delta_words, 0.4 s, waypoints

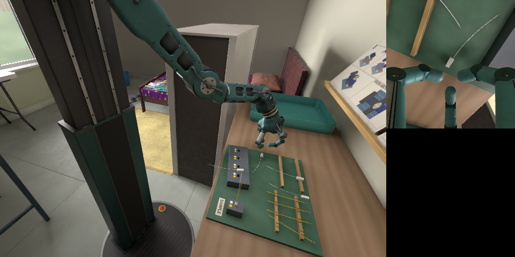R 325 500 622, 0 100 0, -93 0 36, 25, tips 0 -21 136, 18 10 136, -18 10 136. Base. Camera 572, 1 55 83, 100 -2 0

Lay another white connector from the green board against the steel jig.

R left 1 down 52 away 1 tipaway 0 open 1t500500499i500500500m500500500 B500500500
